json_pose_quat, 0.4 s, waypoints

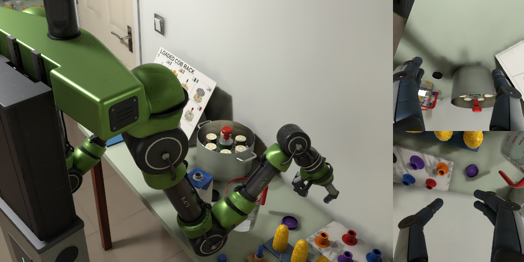R 524 -420 1066, 34 6 -94, -17 98 0, 58, tips 0 -38 146, 12 36 147, -12 37 146. L 443 162 1005, 17 -29 -94, 87 50 0, 126, tips 0 75 145, 12 -74 147, -12 -74 146. Base. Camera -380 -765 1902, 61 55 -57, 69 -72 3
{"right": {"position": [0.524, -0.420, 1.066], "rotation": [0.174, -0.086, 0.981, 0.014], "gripper": 0.058, "thumb": [0.000, -0.038, 0.146], "index": [0.012, 0.036, 0.147], "middle": [-0.012, 0.037, 0.146]}, "left": {"position": [0.443, 0.162, 1.005], "rotation": [0.151, 0.492, 0.853, -0.084], "gripper": 0.126, "thumb": [0.000, 0.075, 0.145], "index": [0.012, -0.074, 0.147], "middle": [-0.012, -0.074, 0.146]}, "base": [0.000, 0.000, 0.000]}

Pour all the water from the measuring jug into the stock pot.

{"right": {"position": [0.523, -0.421, 1.066], "index": [0.012, 0.037, 0.147], "middle": [-0.012, 0.038, 0.147]}, "left": {"position": [0.442, 0.148, 1.015], "rotation": [0.165, 0.499, 0.842, -0.121]}}
